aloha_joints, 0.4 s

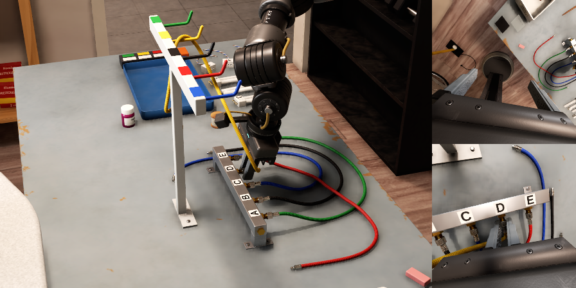R joints 50 64 -71 94 -82 -33 152, 405 -551 41, -1 -29 -96, -56 -79 25, 12. L joints 148 -7 -123 112 -31 40 -147, 386 -20 408, 0 0 -100, 0 -100 0, 110. Torso joints 817. Camera 1438 222 892, -66 -55 -52, -63 77 -1
[2.577, -0.115, -2.138, 1.950, -0.548, 0.698, -2.565, 1.00, 0.871, 1.125, -1.241, 1.646, -1.428, -0.569, 2.653, 0.11, 0.817]

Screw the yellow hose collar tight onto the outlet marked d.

[2.578, -0.118, -2.136, 1.949, -0.548, 0.699, -2.562, 1.00, 0.788, 1.279, -1.230, 1.706, -1.092, -0.386, 2.496, 0.09, 0.816]
